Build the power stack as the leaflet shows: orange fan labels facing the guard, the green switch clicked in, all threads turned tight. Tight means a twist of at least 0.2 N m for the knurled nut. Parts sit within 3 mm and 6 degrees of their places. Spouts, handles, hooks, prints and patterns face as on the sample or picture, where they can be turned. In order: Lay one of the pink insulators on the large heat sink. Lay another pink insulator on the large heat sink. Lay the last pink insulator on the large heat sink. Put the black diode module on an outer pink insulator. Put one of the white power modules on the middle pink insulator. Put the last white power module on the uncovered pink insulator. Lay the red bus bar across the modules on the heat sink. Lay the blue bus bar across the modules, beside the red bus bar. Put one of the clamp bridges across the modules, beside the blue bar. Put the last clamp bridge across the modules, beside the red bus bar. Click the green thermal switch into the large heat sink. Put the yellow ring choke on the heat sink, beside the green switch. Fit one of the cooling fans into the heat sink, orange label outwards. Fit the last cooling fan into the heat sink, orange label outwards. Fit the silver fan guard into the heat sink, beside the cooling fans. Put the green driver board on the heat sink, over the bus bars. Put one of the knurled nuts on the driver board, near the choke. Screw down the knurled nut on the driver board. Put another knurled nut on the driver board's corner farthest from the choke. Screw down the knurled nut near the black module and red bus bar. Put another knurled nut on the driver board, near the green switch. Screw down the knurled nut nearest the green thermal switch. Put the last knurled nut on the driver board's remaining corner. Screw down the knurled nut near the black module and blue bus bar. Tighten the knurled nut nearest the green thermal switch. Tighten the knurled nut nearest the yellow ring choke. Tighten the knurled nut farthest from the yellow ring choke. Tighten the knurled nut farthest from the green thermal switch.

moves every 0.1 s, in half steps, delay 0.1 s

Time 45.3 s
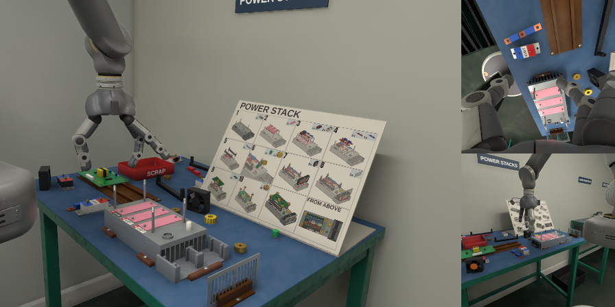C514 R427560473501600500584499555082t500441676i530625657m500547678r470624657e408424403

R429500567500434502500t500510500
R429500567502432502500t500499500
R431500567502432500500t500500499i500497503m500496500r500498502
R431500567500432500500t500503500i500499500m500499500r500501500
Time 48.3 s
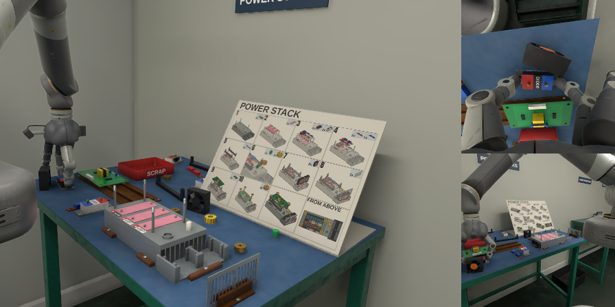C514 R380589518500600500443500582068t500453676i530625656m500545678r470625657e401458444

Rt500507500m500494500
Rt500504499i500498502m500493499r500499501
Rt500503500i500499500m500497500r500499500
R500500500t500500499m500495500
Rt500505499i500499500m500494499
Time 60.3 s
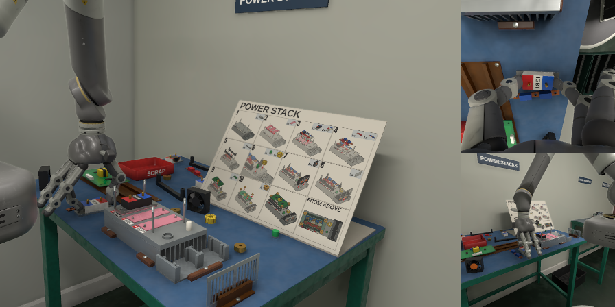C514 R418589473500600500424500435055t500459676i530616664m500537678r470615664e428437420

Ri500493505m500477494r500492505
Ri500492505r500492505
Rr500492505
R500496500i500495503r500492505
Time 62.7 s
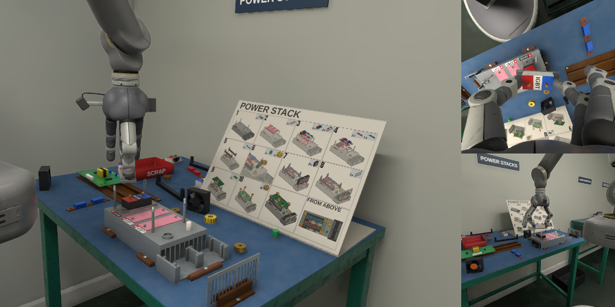C514 R445558453500600500479500598055t500459676i530595676m500537678r470595676e417420388

R530498477500568500500
R530502477500568500500
R532506477500568500500
R532520477500566500500
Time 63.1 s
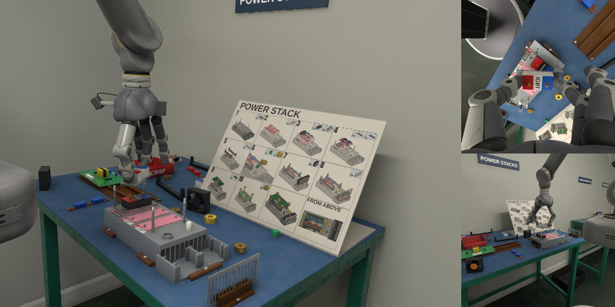C514 R453558448500600500532500595055t500459676i530595676m500537678r470595676e418420387

R530538479500564498500
R524550482498554498500
R516552486500540500500
R510542492500524500500
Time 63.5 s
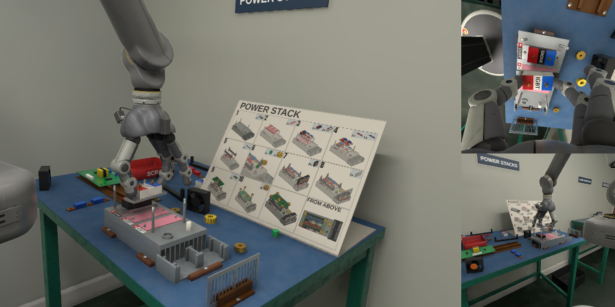C514 R458569444500600500568500573055t500459676i530595676m500537678r470595676e422423394

R506524496
R500510498500502498500
hold
R500500500
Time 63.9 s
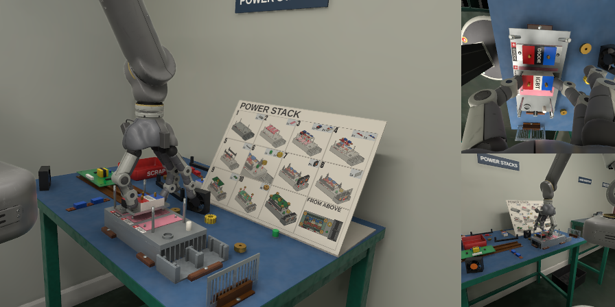C514 R459573443500600499572500570055t500459676i530595676m500537678r470595676e424424396

hold
hold
hold
hold
R500500500502500502500
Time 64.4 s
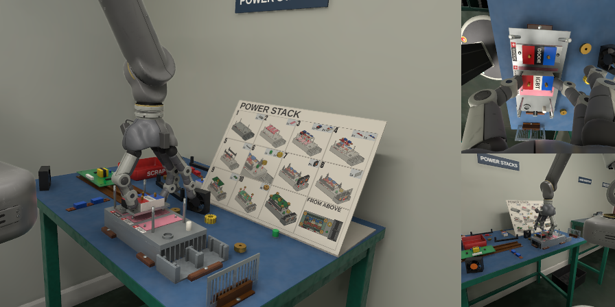C514 R459573444501600499571500570055t500459676i530595676m500537678r470595676e424424397

R500502500
R500506500
R500508500
R500510500
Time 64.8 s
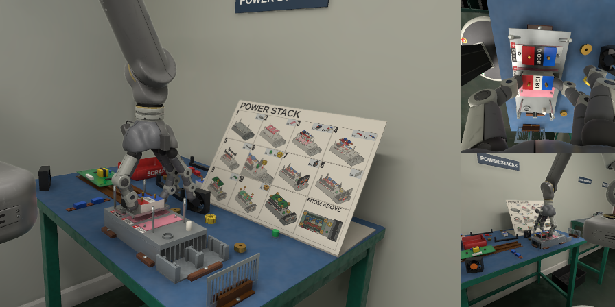C514 R459574444500600500571500570055t500459676i530595676m500537678r470595676e425424397

R500510500
R500508500t500510498m500485497r500499500
Rt500502500m500496500r500499500
Rt500499500m500501500r500501500
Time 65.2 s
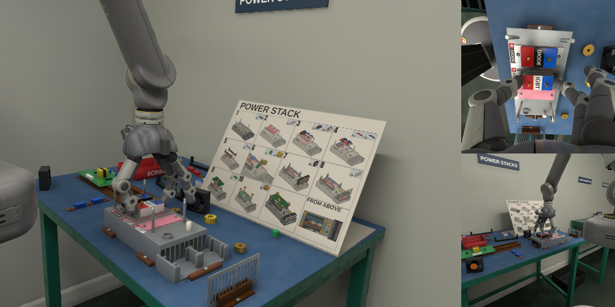C514 R459576444500600500572500570056t500458676i530595676m500538678r470594676e426425399

Rt500498500m500502500r500501500
Rt500497500m500503500
Rt500496500m500503500
hold
Rt500499500i500512494m500503500r500512494
Ri500520489r500520489
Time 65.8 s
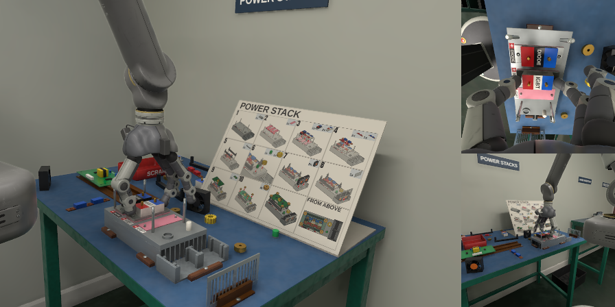C514 R459576444500600500571500570065t500454676i530597675m500542678r470598675e426425398

Ri500520488r500520488
Ri500516489r500516489
Ri500511491r500510492
Ri500507494r500507494
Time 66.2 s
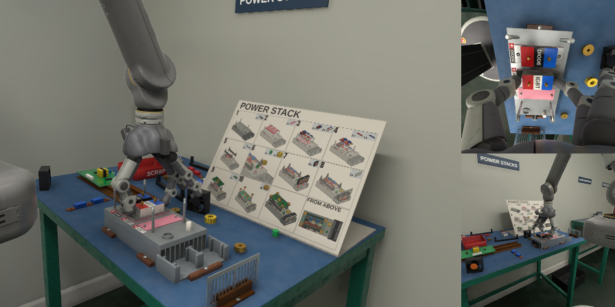C514 R459576444500600500571500570066t500454676i530621660m500543678r470621660e426425398

R500498500i500503497
R500490500i500505496r500504496
R500478500
R500458500r500505496
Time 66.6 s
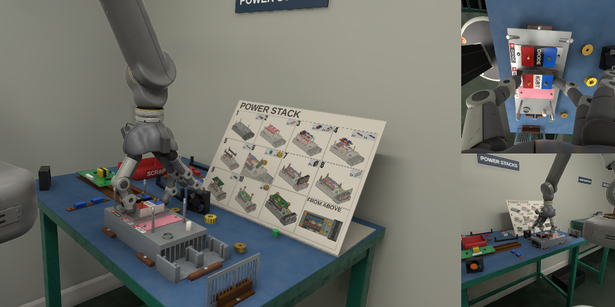C514 R459573444500600500571500570066t500454676i530623658m500543678r470621660e425424397

R500448500
R500460500r500503497
R500478500
hold
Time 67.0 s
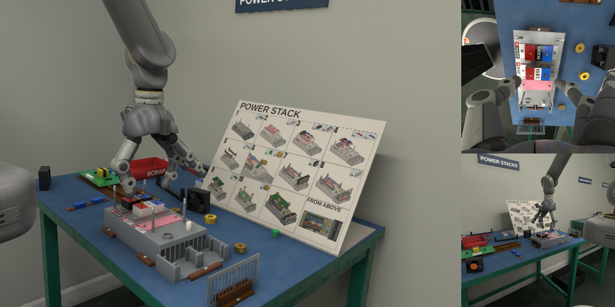C514 R459565444500600501571500570066t500454676i530625657m500543678r470625657e421421391

hold
R500500500
B505500500
B515500500
B522500500
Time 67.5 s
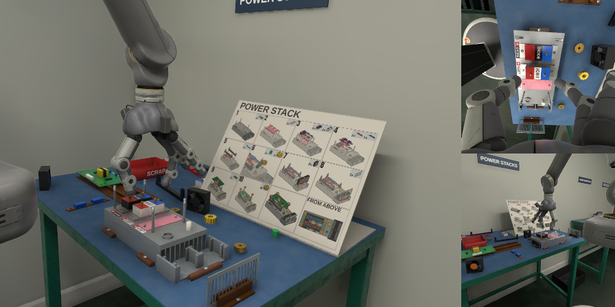C514 R459564445500600501571500570066t500454676i530625657m500543678r470625657e422421393

B518500499
hold
hold
hold
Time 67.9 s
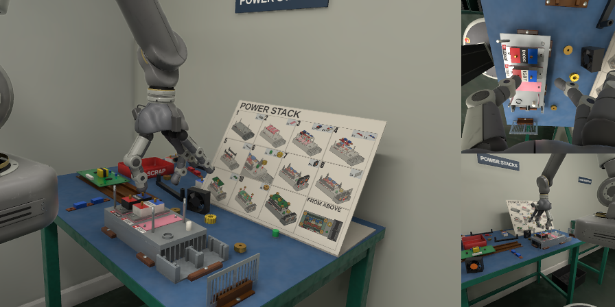C514 R463565450500600500572500570066t500454676i530625657m500544678r470625657e425421397

hold
hold
hold
hold
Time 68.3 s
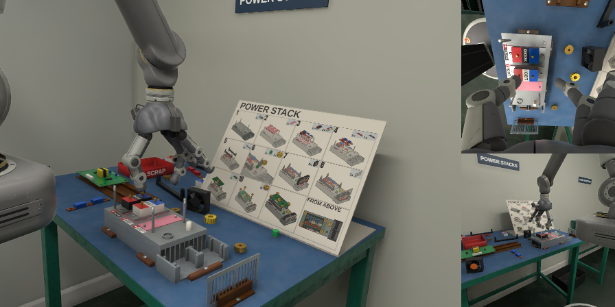C514 R463565450500600500572500570066t500454676i530625657m500544678r470625657e425421397

B507500500
B517500500
B523500500
B517500500
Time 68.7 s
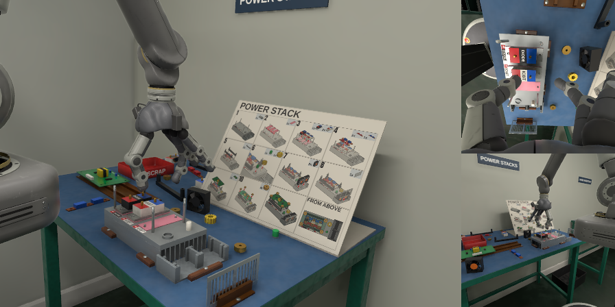C514 R465564454500600501572500570066t500454676i530625657m500544678r470625657e428421402

hold
hold
hold
hold
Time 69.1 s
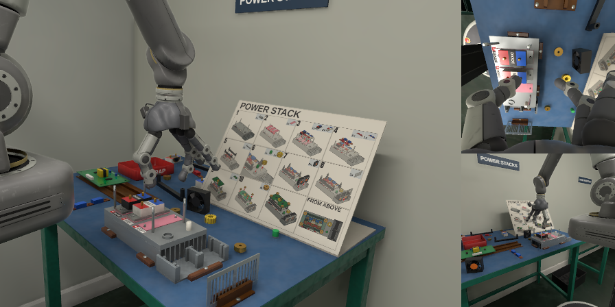C514 R467564456500600500572500570066t500454676i530625657m500544678r470625657e429421403

hold
hold
R498492502t500499500m500501500
R494486508
